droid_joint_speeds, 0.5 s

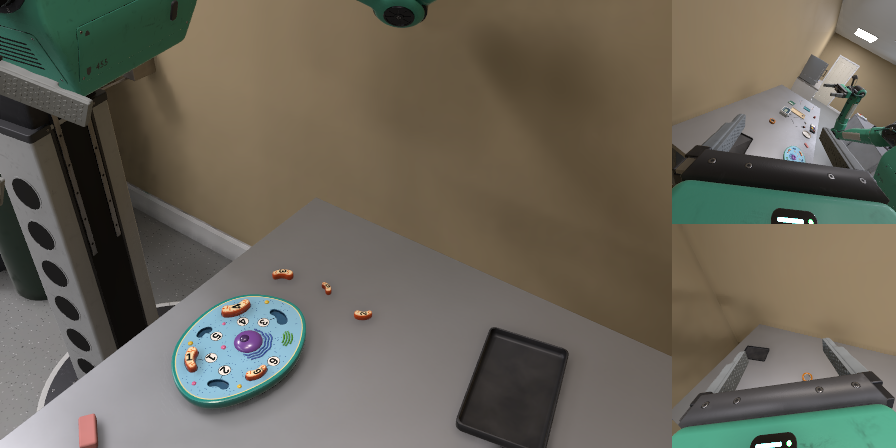R joints 13 43 43 136 -105 90 -3, 462 -433 455, 89 30 -34, 35 -93 9, 110. L joints 50 35 -14 94 -68 76 -25, 641 191 462, 16 -98 -15, -94 -19 28, 110. Torso joints 742. Camera 826 -674 693, -38 69 -62, 88 48 0

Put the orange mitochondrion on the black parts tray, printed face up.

[-0.01, -0.01, 0.00, 0.00, 0.00, 0.00, -0.01, 0.00, -0.01, 0.00, 0.00, 0.00, 0.00, 0.00, -0.01, 0.00, 0.089]
